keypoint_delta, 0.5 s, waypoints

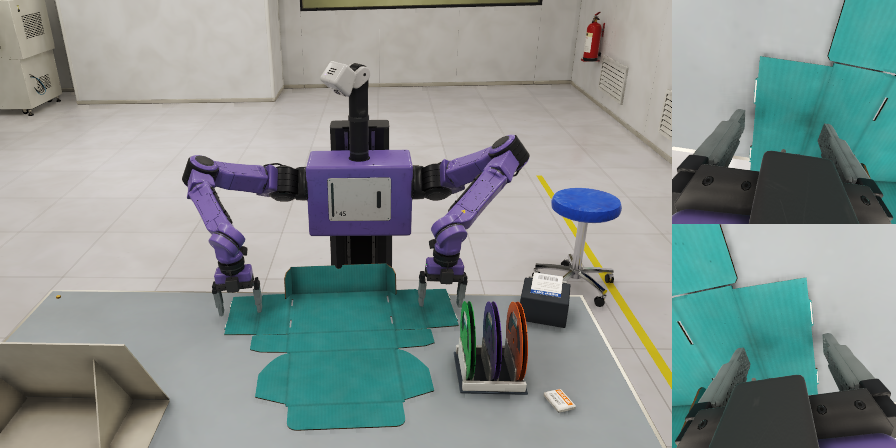R -290 909 1421, 7 100 0, -100 7 -2, 94. L 257 908 1430, -7 100 -1, -100 -7 -1, 94. Base. Camera 1744, -1 42 91, 100 3 0

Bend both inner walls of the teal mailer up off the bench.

R508520501501500499501501498 L491522501501500501501500501
